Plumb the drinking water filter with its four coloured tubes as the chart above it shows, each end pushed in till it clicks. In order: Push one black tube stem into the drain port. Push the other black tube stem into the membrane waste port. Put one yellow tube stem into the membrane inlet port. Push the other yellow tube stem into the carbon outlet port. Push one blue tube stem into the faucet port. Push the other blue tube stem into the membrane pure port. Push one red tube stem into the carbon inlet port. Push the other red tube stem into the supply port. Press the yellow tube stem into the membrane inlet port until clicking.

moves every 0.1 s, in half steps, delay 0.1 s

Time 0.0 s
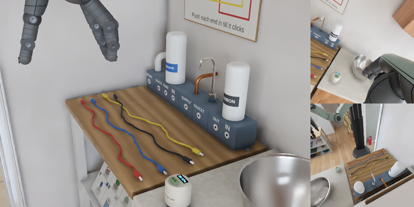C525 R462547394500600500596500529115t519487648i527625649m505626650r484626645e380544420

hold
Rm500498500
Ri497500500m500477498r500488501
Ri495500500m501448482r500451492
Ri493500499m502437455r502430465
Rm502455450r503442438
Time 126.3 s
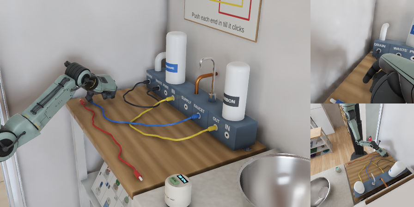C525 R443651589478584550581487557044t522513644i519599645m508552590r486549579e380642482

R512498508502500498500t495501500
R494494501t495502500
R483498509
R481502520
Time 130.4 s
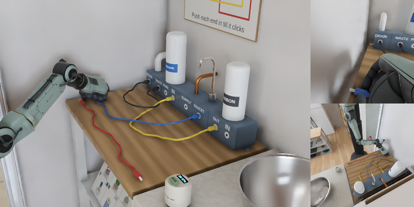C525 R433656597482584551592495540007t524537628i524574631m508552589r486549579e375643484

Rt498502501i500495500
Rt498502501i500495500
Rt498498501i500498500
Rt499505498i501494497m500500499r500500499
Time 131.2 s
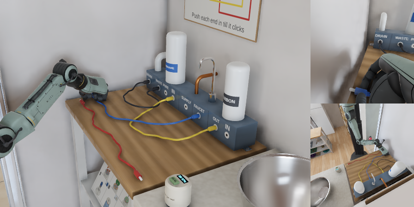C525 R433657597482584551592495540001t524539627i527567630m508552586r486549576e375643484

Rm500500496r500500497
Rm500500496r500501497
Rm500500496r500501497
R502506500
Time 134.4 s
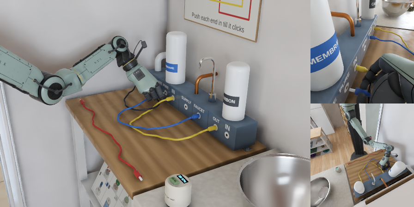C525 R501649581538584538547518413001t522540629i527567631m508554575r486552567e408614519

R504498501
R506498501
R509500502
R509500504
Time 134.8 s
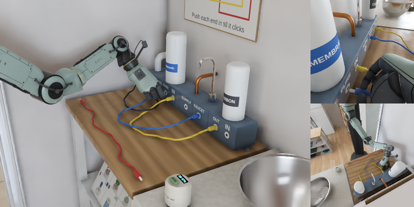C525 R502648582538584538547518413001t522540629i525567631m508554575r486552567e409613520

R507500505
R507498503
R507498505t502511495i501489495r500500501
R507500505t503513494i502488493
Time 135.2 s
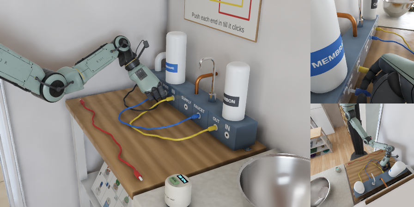C525 R503648582538584538547518413002t522540629i525567631m508554575r486552567e410612520

Rt503515493i503486492
Rt504516492i503485491
Rt504518491i503483490
Rt504519490
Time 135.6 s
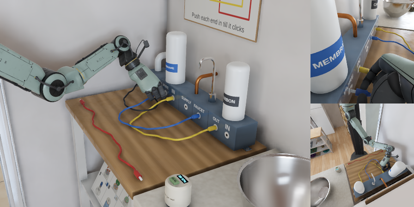C525 R504648582538584538547518413001t521540629i525567631m508554575r486552568e410612520

R505500503i503482489
R498500500
R489500496
R489502494t503517492i503484491
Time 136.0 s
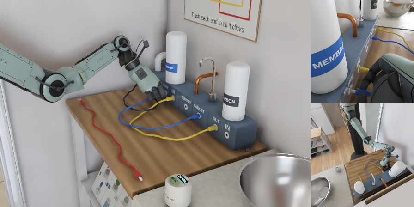C525 R503648582538584538547518413001t522540629i525567631m508554575r486552568e410612520

Rt503513494i503488493r500500499
Rt502509496i501491496
R500500500i500491495
hold
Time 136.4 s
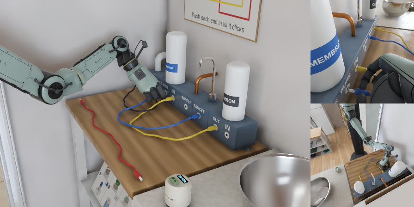C525 R502648581538584538547518413001t523540629i525567632m508554575r486552567e409614519

hold
R502498498
R506496497
R506496499
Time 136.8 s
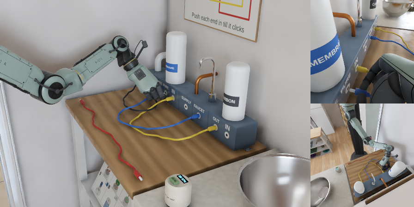C525 R502648581538584538547518413002t523540629i525567631m508554575r486552567e409614519

R506500501
R507500503
R507498503
R505498503
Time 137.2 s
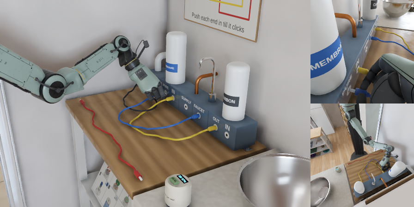C525 R504648581538584538547518413002t523540629i525567631m508554575r486552567e410613520

R504500501
R504500501
Rt502511495r500500501
Rt502512495i502489494
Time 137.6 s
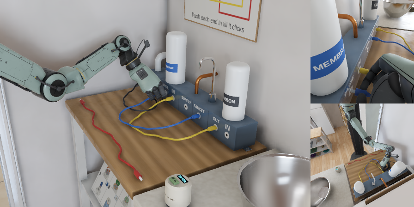C525 R504648582538584538547518413002t522540629i525567631m508554575r486552567e411612520

Rt503514493i503487492
R502500500500502500500t503517492i503485491
R502500502500508500500t504519490i503483489
R501498508500512500500i501481488
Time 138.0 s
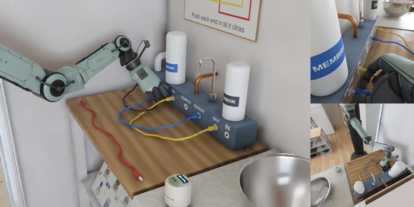C525 R504648582538584538546518413001t523540629i528567632m508554575r486552568e411612520

R508500509t504520490i503482488
R518498509
R522498508
R522498510
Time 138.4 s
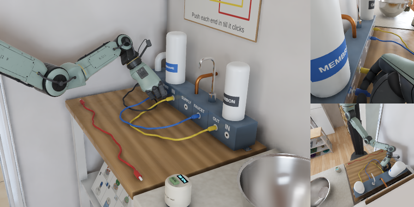C525 R505648583540584535542518411001t522540629i524567631m508554575r486552568e412608523

R523498512
R520498510
Rt504519490
hold
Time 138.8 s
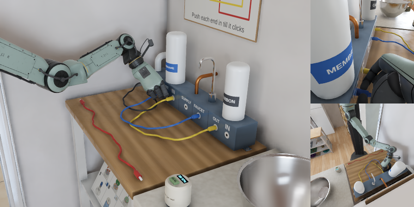C525 R507648584540585535542517411001t520541628i524567631m508554575r486552568e414605525

R513498504
R509500502
R506500501
hold
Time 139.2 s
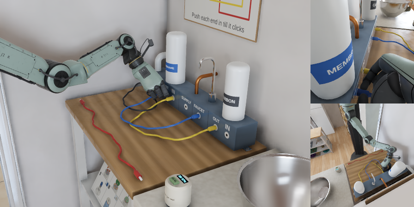C525 R507648584540584536542518411001t519541628i524567632m508554575r486552568e413606524

hold
R506500501t504514494i503486492
R504500499t501505498i501495497
R502500498t500499500i500501500
R500496498
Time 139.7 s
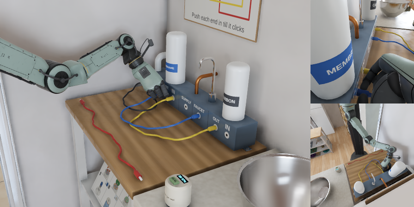C525 R507648584540584536542518411001t519540628i524567632m508554575r486552568e413606524

R491478494t500499500i500501500
R479460486i500501500
R473454477498500500500t501497500i500504500m500500501r500499501
R477460466494498501500t502494501i499509499m500499507r500498505
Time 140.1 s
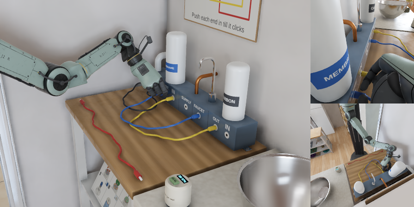C525 R505643582540584536542518411003t519539628i524568632m508554575r486552568e412608523

R484476446482486503500t502494500i499509499m500497509r500497508
R488490427471474506500t502497500m500498509r500497508
R491498406465468509500t501500500m499500507r500499506
R490500392461468509500t501502500r500500504
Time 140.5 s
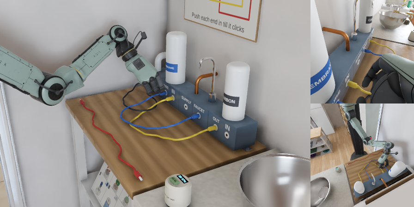C525 R500637568534590527553505416013t521533629i523578631m508551585r486548576e408618514

R487502388459466508500m500501503
R488502390459466508500
R488502390459466508500
R488502390459466508500
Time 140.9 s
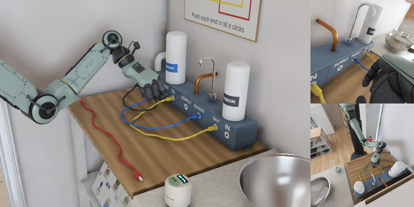C525 R498638546524597509571488431012t522535629i523579631m508552589r486549579e405626505

R485504389459466508500
R485504389459466508500
R486504391459468508500
R486504391459468508500
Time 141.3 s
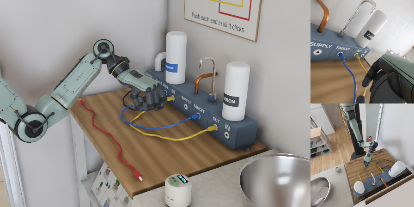C525 R494638517520596482589475462012t522535629i523579631m508553589r486549579e396636488

R486504391459466508500
R484504391459466510500
R483506389459466510500
R483506389461466507500
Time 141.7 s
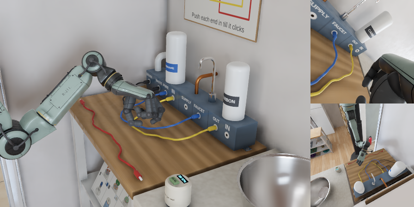C525 R491639495521590461596474490012t522535629i523579631m508553589r486549579e389641478

R483506389461466507500
R482506392459466508500
R483508399459466508500
R486512415463468507500
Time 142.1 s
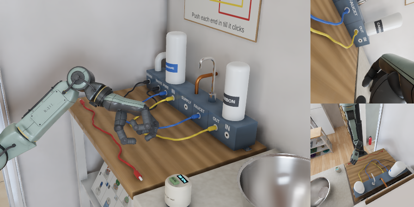C525 R488639470529576442596482523012t522535629i523579631m508553589r486549579e376645467

R489528443468474504500
R492542469476482502500
R496532489486490503500
R500512498
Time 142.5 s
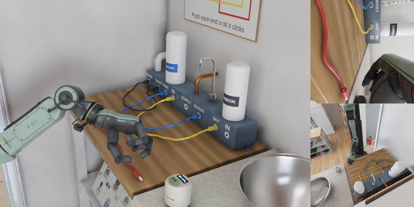C525 R486644456539563432589494545012t522535629i523579631m508553589r486549579e364646462

hold
hold
R505518495
R508534490
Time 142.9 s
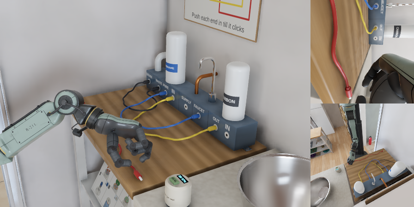C525 R486646456540561432588495547012t522535629i523579631m508553589r486549579e363646462

R506534491
R503528495
R502526498
R500522500
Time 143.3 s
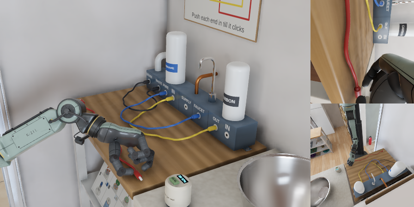C525 R488653454539562432588495546012t522535629i523579631m508553589r486549579e361646461

R500512500
R500508500
Rt502499501
Ri500499500
Rt502500501i500498500
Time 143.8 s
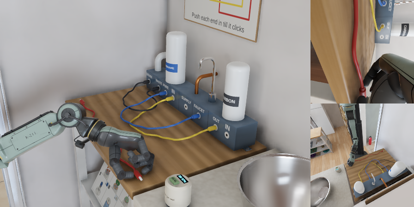C525 R488655454540561432588495546012t521535628i523579631m508553589r486549579e360646461

Rt502504501i501495500
hold
Ri501495500
Ri501494500
Rt501502500
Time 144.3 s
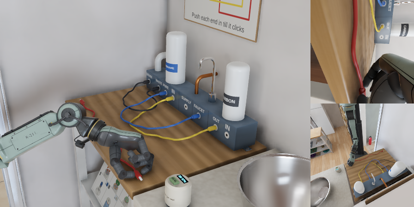C525 R488655454540561432588494547007t521538629i524575631m508553589r486549579e360646461

Ri501494499
Rt501502500i501494499
Rt501503500i501494499
Rt501503500i501494499
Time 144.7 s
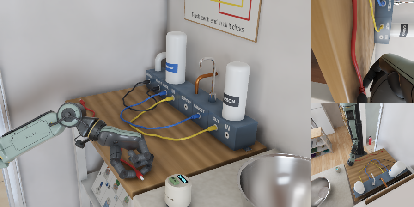C525 R488655454540561432588494547003t521541629i524572631m508553589r486549579e360646461

Rt501499500i500499499
Rt501505497i501493496m500500499r500500499
Rt502511494i503487493m500500496r500500496
Rt503516492i504483491
Rm500500496r500500496
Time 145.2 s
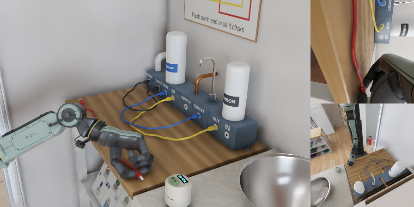C525 R488654454540561432588494546000t522543627i528570630m508553586r486549576e360646461

Ri499483491m500500496r500500497
Ri494486493m500500496r500500497
R494526501497500507500i493488493m500500496r500501497
Ri495487492m500500496r500501497
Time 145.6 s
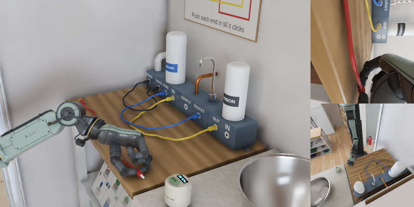C525 R488654454540562433588492546000t520542628i530569630m508553582r486549573e360646461

Rt504516492i500485491m500500496r500501497
R503506495
R504484497t502517491i503484491m500501498r500501498
R506462501498498502500
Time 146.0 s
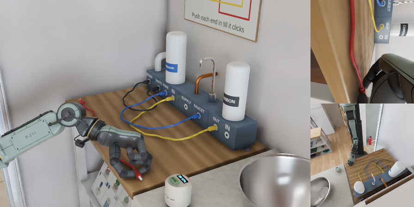C525 R488654454539562432589494546001t522541628i525569630m508553577r486550569e360646461

R516456509496488501500
R524466518496476501500t502514493i497487492m500501499r500501499
R540472527494462503500t503512494i496489493
R556474536493452503500t504513493i499486491
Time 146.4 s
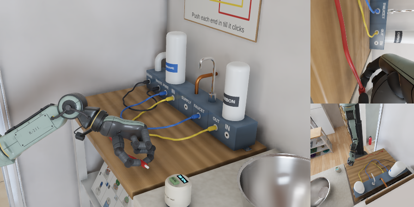C525 R492646457548561436582496557001t519542628i526570631m508554576r486551568e365646462

R563476541493448503500t504516492i504483489
R565478541493446503500i502484490
R564480539493444503500t503517492i502482490
R564486539494444503500t502518491i504482489
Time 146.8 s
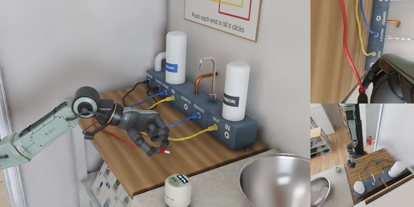C525 R509641468570558458549504587002t520541628i524569631m508555576r486552567e382644462

R565492541494444503500
R565498541493444503500
R566504538493444503500
R566508538495446505500
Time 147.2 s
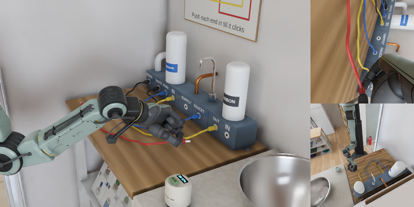C525 R523640478580558486509511599002t519541628i524569631m508555576r486552567e401638460

R564510535495450505500
R559510534495452505500
R553510531494454503500
R548510526494460503500t502517491i504481488
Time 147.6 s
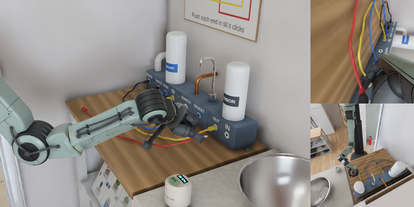C525 R537642487579560513473515595001t519541628i524569631m508555576r486552567e422627457

R545516524496468503500
R548520526496476503500
R545520524496484503500
R541510523
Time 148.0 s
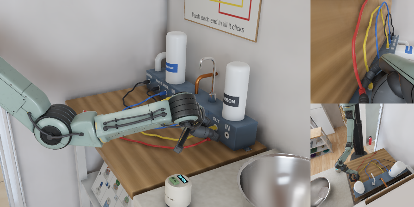C525 R547646493574562526454517587001t518542628i525569631m508555576r486552567e436614458

R527504515500498500500
hold
R500500500t502515493i503483489
Rt501511495i502487492m500500499r500501499
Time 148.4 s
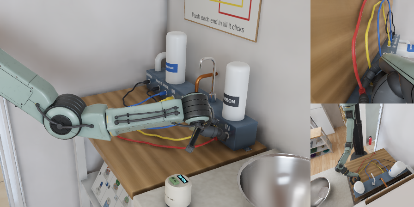C525 R550647495574562527453517587001t518542628i525569631m508555576r486552567e440610458

Rt502508497i501491494
hold
Rt503508497
Rm500500501
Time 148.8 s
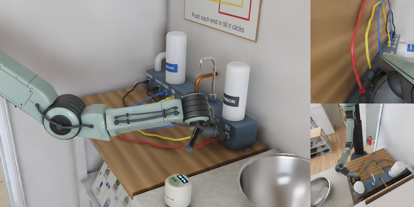C525 R550647495574562527454517587002t518541628i524569631m508555575r486552567e440610458

hold
hold
hold
hold
